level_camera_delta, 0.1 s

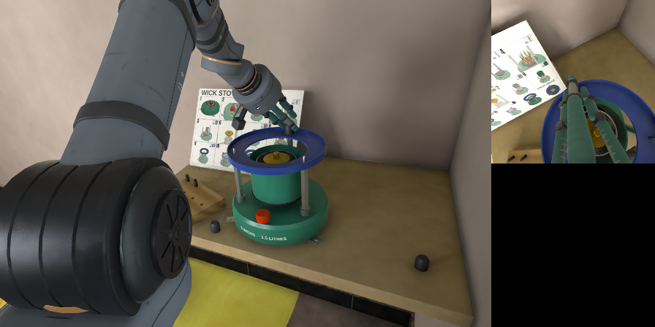R 89 285 764, 48 70 52, 87 -36 -33, 31. Base. Camera 523, -5 46 88, 99 11 0

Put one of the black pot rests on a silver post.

R500501500500500501515 B500500500
